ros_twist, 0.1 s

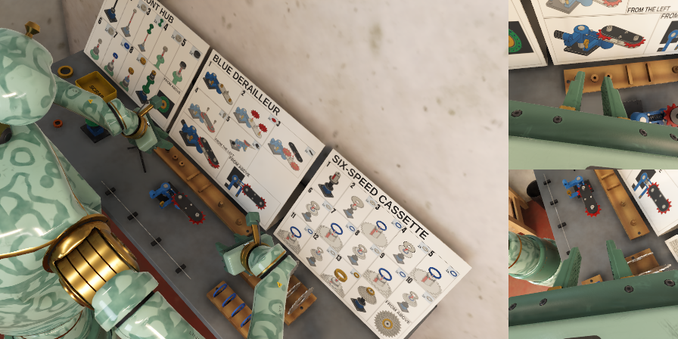R 367 -236 171, 15 69 -71, 98 -21 1, 38. L 477 132 100, 63 -16 -76, -31 -95 -6, 26. Base. Camera -140 -610 1314, 49 34 -80, 71 -69 14

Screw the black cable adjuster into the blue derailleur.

right_twist: {linear: {x: 0.000, y: 0.000, z: 0.000}, angular: {x: 0.00, y: 0.00, z: 0.00}}
right_gripper: {position: 0.038}
left_twist: {linear: {x: 0.011, y: 0.046, z: -0.102}, angular: {x: -0.08, y: -0.11, z: 0.23}}
left_gripper: {position: 0.026}
cmd_vel: {linear: {x: 0.000, y: 0.000}, angular: {z: 0.00}}
